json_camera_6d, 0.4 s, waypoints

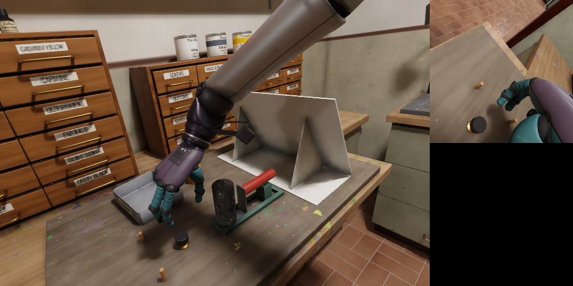R -65 136 448, 2 88 48, -70 35 -62, 67, tips 15 6 124, 24 88 125, 6 88 125, -10 41 66, -22 39 59. Base. Camera 1266, -11 -92 -38
{"arm": {"position": [-0.065, 0.136, 0.448], "rotation": [0.712, 0.330, -0.621, -0.703, 0.354, -0.618], "gripper": 0.067, "thumb": [0.015, 0.006, 0.124], "index": [0.024, 0.088, 0.125], "middle": [0.006, 0.088, 0.125], "ring": [-0.010, 0.041, 0.066], "little": [-0.022, 0.039, 0.059]}, "base": [0.000, 0.000, 0.000]}

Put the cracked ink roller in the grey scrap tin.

{"arm": {"position": [-0.003, 0.069, 0.448], "rotation": [0.574, 0.662, -0.481, -0.797, 0.319, -0.512], "gripper": 0.068, "thumb": [0.015, 0.006, 0.124], "index": [0.024, 0.088, 0.125], "middle": [0.006, 0.088, 0.125], "ring": [-0.010, 0.040, 0.065], "little": [-0.021, 0.039, 0.059]}, "base": [0.000, 0.000, 0.000]}
